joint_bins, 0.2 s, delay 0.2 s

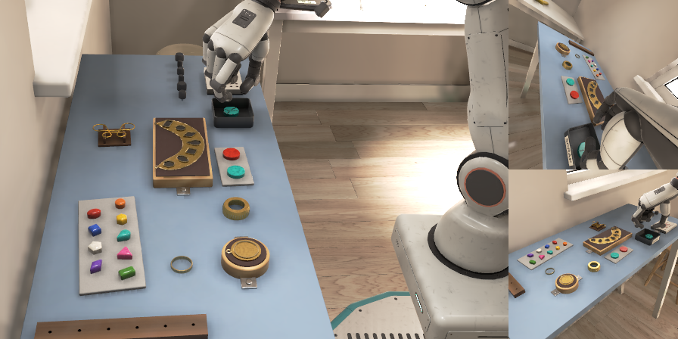R joints 46 16 93 15 90 -136, 525 -277 61, 9 -2 -100, 65 76 5, 19, tips 24 38 155, 24 95 157, 8 61 104, -14 57 90, -31 56 81. Torso joints 292. Base. Camera 596 865 684, -9 -81 -57, -100 6 8

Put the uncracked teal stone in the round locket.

117 107 156 148 107 122 35 128 128 128 128 128 128 128 128 128 128 128 129 128 128 129 128 128 128 128
